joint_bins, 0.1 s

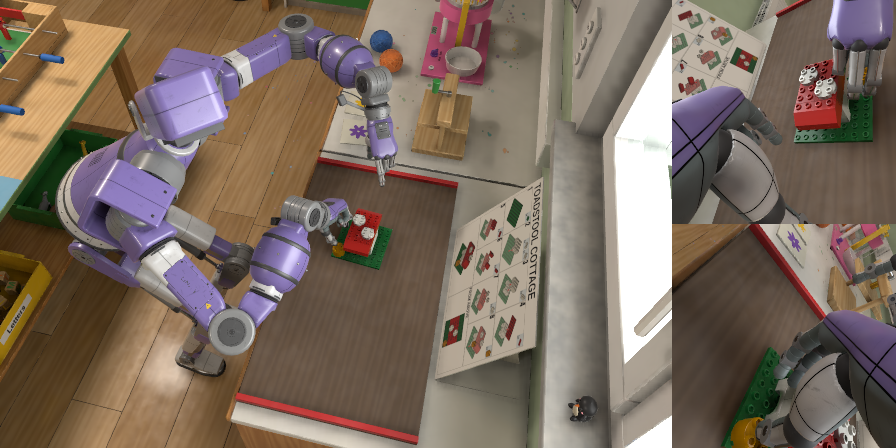R joints 94 32 -64 121 58 -70 -12, 472 29 61, 34 -3 -94, 9 100 0, 43, tips 18 18 125, 24 76 125, 6 76 126, -10 41 66. L joints 122 64 -81 104 104 -62 -23, 530 199 130, 0 0 -100, -50 87 0, 56, tips 15 2 125, 15 -95 126, 7 -43 74, -10 -40 66. Torso joints 289. Base. Camera 664 -801 1290, -13 56 -81, 97 24 0

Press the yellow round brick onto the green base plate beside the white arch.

127 132 130 132 130 128 128 113 128 128 128 128 128 128 128 128 128 128 128 128 128 128 128 128 128 128 128 149 128 128 128 128 128 128 128 128 128 128 128 128 128 128 128 128
